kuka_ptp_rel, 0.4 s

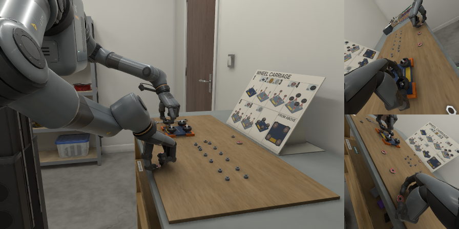R joints 4 70 -67 133 -6 -43 59, 340 -136 911, 0 0 -100, 85 53 0, 10, tips 17 28 108, 26 65 109, 6 44 75, -13 40 67. L joints 3 72 -32 121 78 -43 -31, 436 241 943, 0 0 -100, -45 89 0, 19, tips 18 -22 108, 26 -70 109, 6 -45 64, -14 -43 56. Torso joints 809. Base. Camera 243 -835 1243, 19 95 -23, 98 -19 0

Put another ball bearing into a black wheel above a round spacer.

R: PTP_REL {A1 0.01, A2 -0.15, A3 -0.05, A4 -0.16, A5 -0.04, A6 0.02, A7 -0.02}
R: GRIP(8.8)
R: SET_thumb({thumb_x 0.0, thumb_y -1.5, thumb_z 0.1})
R: SET_index({index_x -0.4, index_y -2.9, index_z 0.1})
L: PTP_REL {A1 0.10, A2 -0.73, A3 -0.65, A4 -0.79, A5 -0.46, A6 0.24, A7 -0.44}
L: GRIP(4.3)
